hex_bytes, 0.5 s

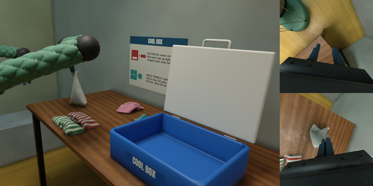R -470 261 1476, 3 88 47, 27 -46 85, 3. L -814 367 1491, -1 100 0, 17 0 99, 41. Camera 525, 1 27 96, 100 -3 0

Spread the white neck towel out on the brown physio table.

7FD7DE80C800800800FFF800800800800800800A1B
